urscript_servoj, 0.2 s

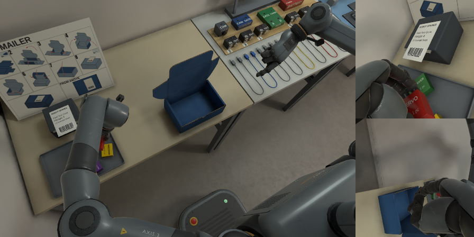R joints 48 90 -56 87 -36 74 48, 536 -302 1085, 44 24 -87, -49 87 0, 0, tips 35 77 94, 30 110 120, 6 40 65, -13 37 59. L joints 77 71 -88 82 -116 78 -88, 596 372 944, -14 2 -99, -50 -86 5, 39, tips 16 -19 123, 26 -74 125, 6 -74 124, -13 -42 57. Torso joints 701. Base. Camera 213 315 1791, 34 -26 -90, -49 -87 7
servoj([0.8397, 1.5776, -0.9796, 1.5182, -0.6368, 1.2885, 0.8302]) # right
rq_move(255) # right
set_thumb([0.035, 0.077, 0.094]) # right
set_index([0.030, 0.110, 0.120]) # right
set_middle([0.006, 0.040, 0.065]) # right
set_ring([-0.013, 0.037, 0.059]) # right
servoj([1.3355, 1.2359, -1.5445, 1.4307, -2.0306, 1.3637, -1.5437]) # left
rq_move(152) # left
set_thumb([0.016, -0.019, 0.123]) # left
set_index([0.026, -0.074, 0.125]) # left
set_middle([0.006, -0.074, 0.124]) # left
set_ring([-0.013, -0.042, 0.057]) # left
set_torso([0.701])
set_base([0.000, 0.000, 0.0000])

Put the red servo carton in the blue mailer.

servoj([0.8396, 1.5786, -0.9795, 1.5197, -0.6369, 1.2874, 0.8304]) # right
set_index([0.030, 0.110, 0.121]) # right
servoj([1.3584, 1.2375, -1.5310, 1.5486, -2.0243, 1.3665, -1.5845]) # left
rq_move(192) # left
set_thumb([0.018, -0.038, 0.119]) # left
set_index([0.025, -0.064, 0.123]) # left
set_middle([0.006, -0.064, 0.122]) # left
set_ring([-0.013, -0.041, 0.058]) # left
set_base([0.000, 0.000, 0.0002])
